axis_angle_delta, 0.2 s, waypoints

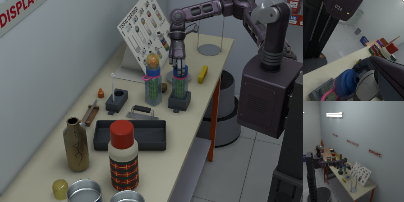R 443 -107 1029, -1 0 -100, -55 83 0, 54, tips 12 5 105, 20 72 105, 6 72 105, -8 33 55, -18 33 50. Base. Camera -338 1240 2030, 45 -66 -60, -83 -56 -1

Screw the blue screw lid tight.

position: 0.0 -0.2 -0.1; rotation: -0.02 -0.01 -1.00 19.5; gripper: 3.6; thumb: 0.2 2.3 -0.3; index: -0.1 -1.0 -0.1; middle: 0.0 -1.0 -0.2; ring: 0.0 0.0 -0.2; little: 0.1 0.0 -0.2
base: 0.0 0.0 0.0
